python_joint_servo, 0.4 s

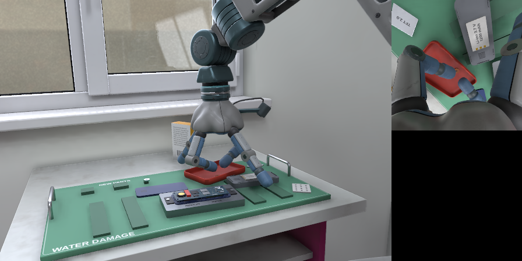R joints 28 -66 28 98 -1 56 -87, 520 172 18, -3 -1 -100, -59 81 1, 14, tips 0 -16 128, 122 0 140, 0 17 128, -122 0 140. Torso joints 402. Camera -116 274 246, 98 -9 -20, -10 -99 -3
arm.servo_j([0.482, -1.145, 0.489, 1.706, -0.016, 0.980, -1.522])
arm.gripper.move(0.014)
arm.move_thumb(0.000, -0.016, 0.128)
arm.move_index(0.122, 0.000, 0.140)
arm.move_middle(0.000, 0.017, 0.128)
arm.move_ring(-0.122, 0.000, 0.140)
torso.move(0.402)

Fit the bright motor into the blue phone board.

arm.servo_j([0.391, -1.119, 0.508, 1.614, -0.016, 1.053, -1.573])
arm.gripper.move(0.013)
arm.move_index(0.123, 0.000, 0.139)
arm.move_middle(0.000, 0.017, 0.127)
arm.move_ring(-0.124, 0.000, 0.138)
